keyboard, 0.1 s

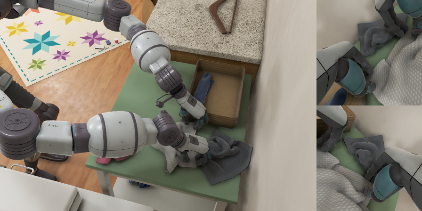R 127 1050 628, -3 100 0, 100 3 3, 20, tips 21 38 153, 30 78 154, 6 78 155. L 135 1051 799, 0 99 11, -93 -4 37, 20, tips 21 -38 153, 30 -78 155, 5 -78 154. Camera 1079, 0 76 65, 100 1 0

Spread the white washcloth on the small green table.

R> f1 L> f2
